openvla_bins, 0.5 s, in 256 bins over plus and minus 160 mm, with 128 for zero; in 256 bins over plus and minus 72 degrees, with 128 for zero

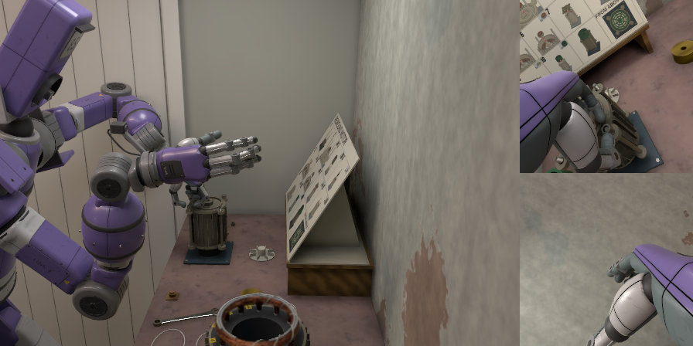R -48 -60 897, 79 -37 49, 58 19 -79, 96, tips 15 -12 123, 21 106 124, 4 106 125, -13 107 122. L -194 98 1403, -1 94 35, -100 -1 -1, 9, tips 18 -30 107, 18 -64 108, 7 -43 74, -10 -40 66. Base. Camera 747, 0 -94 -35

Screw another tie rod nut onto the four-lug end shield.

128 128 128 128 128 128 255 128 128 128 128 128 128 128 128 128 128 128 128 126 129 128 127 34 93 24 128 128 128 128 128 128 128 128 128 128 128 128 128 128 128
